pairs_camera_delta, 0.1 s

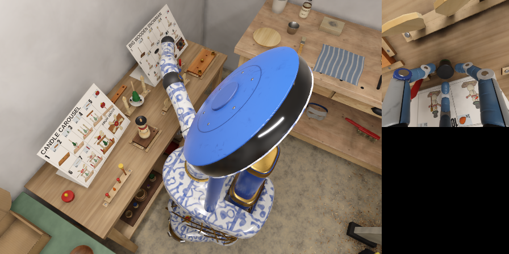R -125 -318 1634, -1 51 86, -98 14 -10, 44, tips 0 -31 146, 26 15 146, -25 15 146. Base. Camera 1281, 0 -51 -86

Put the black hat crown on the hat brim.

position x=+0 y=+5 z=+8 rotation rx=+0.0 ry=+0.0 rz=+0.0 grip=-5 thumb thumb_x=+0 thumb_y=+4 thumb_z=-1 index index_x=-4 index_y=-2 index_z=-1 middle middle_x=+3 middle_y=-2 middle_z=-1 | base forward=+0 left=+0 turn_left=+0.0
